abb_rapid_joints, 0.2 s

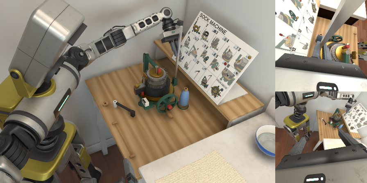R joints 108 69 -88 90 -20 99 -107, 356 -239 468, -34 81 -48, 66 57 49, 110. L joints 46 72 -13 42 101 -100 -83, 429 593 278, 46 -54 -71, -76 -65 0, 9. Torso joints 479. Base. Camera 503 -518 1061, -18 70 -69, 97 25 0
T_ROB_R: MoveAbsJ [108.5,69.0,-88.1,90.3,-20.4,99.2,-107.1], vmax, fine, tool0;
T_ROB_R: g_MoveTo 110.0;
T_ROB_L: MoveAbsJ [45.9,71.6,-13.3,42.1,101.3,-99.6,-82.8], vmax, fine, tool0;
T_ROB_L: g_MoveTo 9.1;
Set_torso [478.8];
Set_base [0.0,0.0,0.0];

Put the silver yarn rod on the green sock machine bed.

T_ROB_L: MoveAbsJ [45.2,71.5,-13.1,42.0,101.5,-99.3,-83.1], vmax, fine, tool0;
T_ROB_L: g_MoveTo 0.0;
